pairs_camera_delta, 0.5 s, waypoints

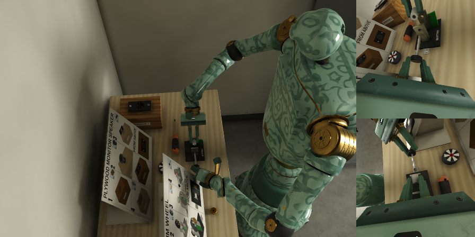R 72 97 1550, 6 97 24, -100 6 1, 17. L 80 224 1512, -46 -21 86, 79 34 51, 26. Base. Camera 1415, -5 -58 -81

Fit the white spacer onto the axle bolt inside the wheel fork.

R: position x=+1 y=+12 z=+14 rotation rx=+0.4 ry=+0.3 rz=-0.2 grip=-17 | L: position x=+1 y=-3 z=-5 rotation rx=+0.9 ry=+0.0 rz=+0.2 grip=-26 | base forward=+0 left=+0 turn_left=+0.0
